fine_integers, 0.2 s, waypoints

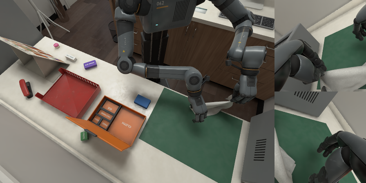R 593 29 90, 8 1 -100, 99 10 8, 56, tips 17 11 124, 27 83 125, 6 83 125, -16 84 121. L 588 208 163, 14 -4 -99, -95 26 -15, 0, tips 16 -47 121, 24 -52 125, 6 -51 123, -13 -47 121. Base. Camera 747 -298 800, -45 5 -89, 22 97 -5
59323,2878,8979,20753,22891,890,5569,1680,1085,12407,2683,8291,12499,560,8315,12484,-1587,8356,12111,58807,20827,16350,-18469,24265,-1849,0,1566,-4708,12124,2395,-5239,12470,560,-5070,12327,-1260,-4743,12105,0,0,0

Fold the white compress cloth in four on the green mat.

56354,1842,8768,23150,19983,1162,5605,1641,1085,12405,2651,8254,12498,560,8299,12488,-1565,8418,12110,61179,19886,16330,-17894,24826,-1815,21,2180,-7576,10399,2197,-3148,11429,560,-4256,11905,-1304,-4734,12107,-1,0,-3
